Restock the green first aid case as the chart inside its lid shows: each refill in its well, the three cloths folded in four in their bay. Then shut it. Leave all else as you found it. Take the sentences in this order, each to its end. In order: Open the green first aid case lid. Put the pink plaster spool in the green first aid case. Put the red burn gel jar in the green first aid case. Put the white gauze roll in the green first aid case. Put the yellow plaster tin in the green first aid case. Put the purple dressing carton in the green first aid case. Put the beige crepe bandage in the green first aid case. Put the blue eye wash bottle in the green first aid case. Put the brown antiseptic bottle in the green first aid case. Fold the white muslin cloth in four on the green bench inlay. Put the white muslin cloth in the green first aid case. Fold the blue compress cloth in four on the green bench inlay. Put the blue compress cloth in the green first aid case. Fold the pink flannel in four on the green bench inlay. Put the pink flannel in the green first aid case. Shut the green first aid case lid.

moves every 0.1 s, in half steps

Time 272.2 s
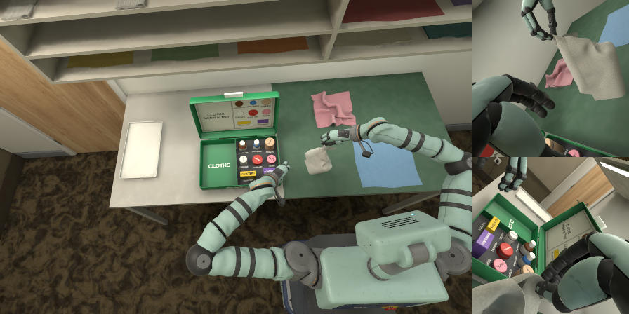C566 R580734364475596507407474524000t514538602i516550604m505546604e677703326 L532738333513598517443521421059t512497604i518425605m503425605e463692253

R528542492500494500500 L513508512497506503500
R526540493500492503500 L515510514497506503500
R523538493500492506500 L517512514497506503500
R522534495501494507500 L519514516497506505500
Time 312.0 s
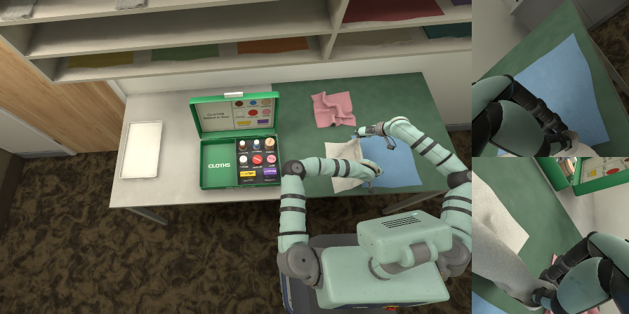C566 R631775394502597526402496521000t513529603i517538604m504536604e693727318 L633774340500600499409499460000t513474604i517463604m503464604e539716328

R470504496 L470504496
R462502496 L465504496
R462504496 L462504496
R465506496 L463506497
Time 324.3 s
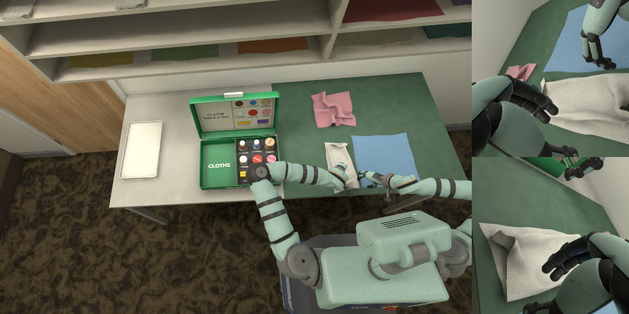C566 R630781337496600501435497576037t513514605i518564605m503564605e715717297 L596766340502600500445501416039t513487605i518434605m503435605e509706322

R496508498497526503500 L530548474500482494500
R497510497497522503500 L526546478500484494500t500499500
R497512497498514501500 L520544486500490497500
R496512498500508500500 L516542491500496497500e525532508
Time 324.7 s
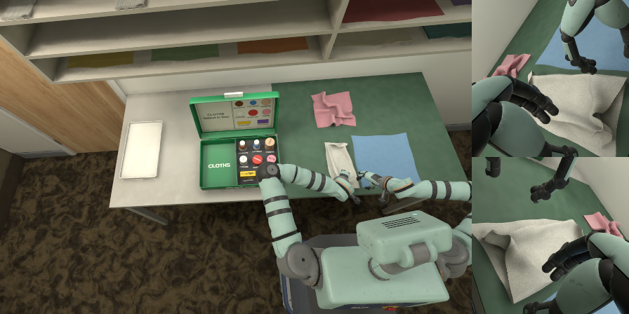C566 R630784337494600499449498586038t513514605i518564605m503564605e714720299 L602777336505600500456502410039t513486605i518435605m503435605e517714326

R496514498 L515542495
R495516497 L511540498500500500500
R495516497 L507536499
R496516498 L503532497
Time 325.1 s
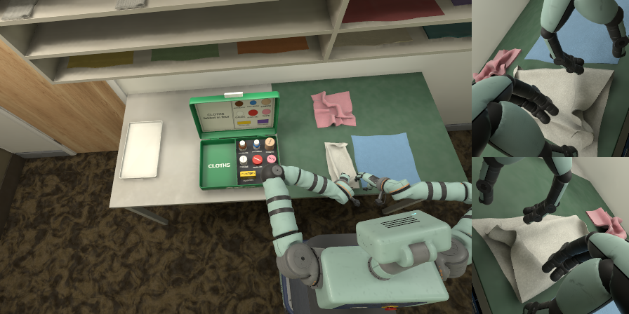C566 R629788337494600499450498587038t513514605i518564605m503564605e713724300 L605786336506600500456502410038t513486605i518435605m503435605e521721327

R497516497 L500526497
R499514498 L499522496
R499514498 L499520498
R499514498 L499518498
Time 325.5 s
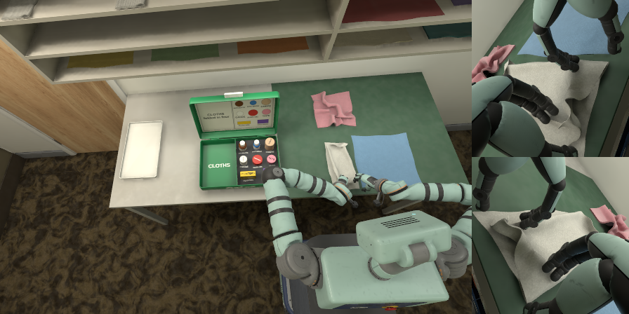C566 R629792337494600499450498587038t513514605i518564605m503564605e712727300 L605792335506600500456502410038t513486605i518435605m503435605e522726326

R499512498 L499514498
R497510497 L499512498
R497508497 L497508497
R499504498
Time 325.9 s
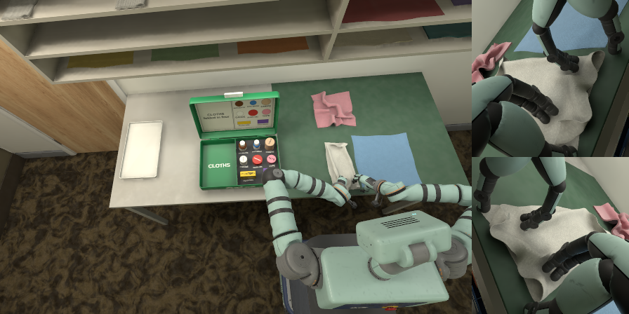C566 R629795337494600499450498587038t513514605i518564605m503564605e712729300 L605795335506600500456503410038t513486605i518435605m503435605e522728326

L499502498
Rm500501500
R499500498
Rt500499500 Lm501501500
Rt500503500i500497500m500498500 Lt500498500i500503500m500503500
R498498501t500505500i500495500m500496500 Lt500495500i500505500m500505500
Rm500496500 L498502501i500505500m500505500
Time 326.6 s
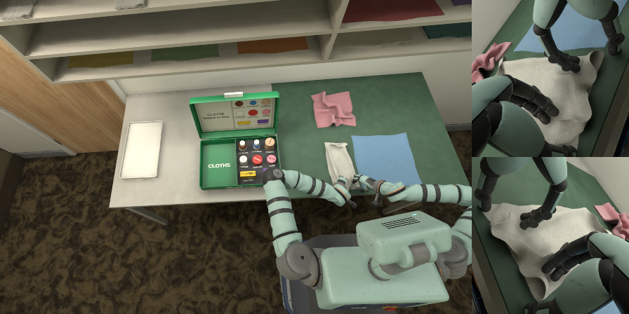C566 R629795337494600499450498587035t513515605i518562605m503563605e712729301 L605795335506600500456502410036t513486605i518438605m503437605e522728326

R498498501t500505500i500495500m500496500 L500502503i500505500m500505500
R498498501t500505500i500495500m500496500 L500502503t500499500i500505500m500505500
R497498503t500505500i500495500m500496500 L500502503i500505500m500505500
Rt500505500i500495500m500496500 L500502503i500505500m500505500
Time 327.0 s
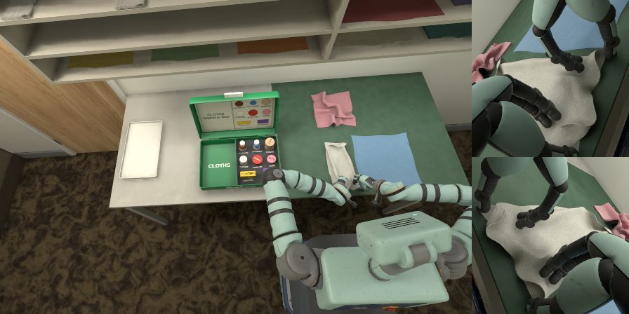C566 R628795337494600499450498587026t513520605i518556605m504559605e712729301 L605795336506600500456502410032t513488605i518444605m503442605e522728326

R497500503t500505500i500495500m500496500 L500502503t500498500i500505500m500505500
Rt500506500i500495500m500496500 Li500505500m500505500
R497500503t500507499i500495500m500496500 L500502503i500506500m500505500
Rt500509499i500495500m500495500 Li500506500m500505500
